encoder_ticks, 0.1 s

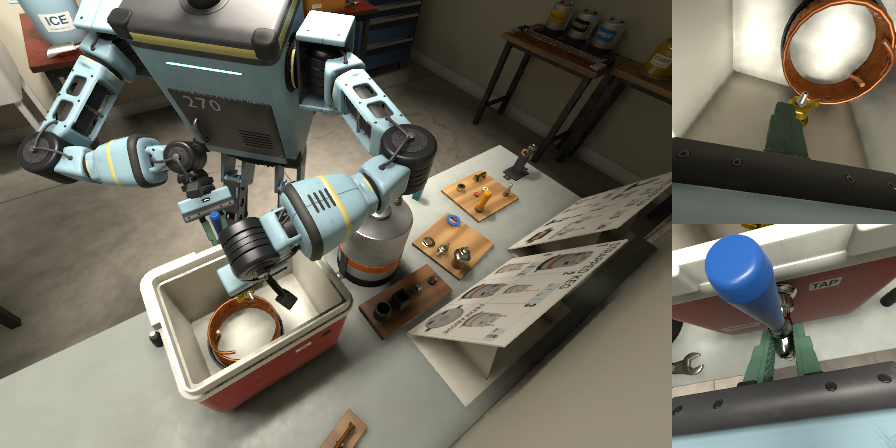R joints 80 16 -88 122 25 -77 59, 389 88 913, 49 47 -73, 71 -71 2, 21. L joints 107 42 -93 90 105 -87 -87, 488 210 946, -25 -17 -95, 71 -70 -6, 0. Torso joints 457. Base. Camera 799 401 1542, -64 -8 -76, -19 98 6
2961,2226,1043,3432,2329,1170,2718,21,3262,2524,987,3070,3237,1058,1060,0,457,0,0,2048

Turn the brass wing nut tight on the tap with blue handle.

2961,2226,1043,3431,2330,1171,2717,0,3223,2569,991,3111,3209,1116,1035,0,457,0,0,2048
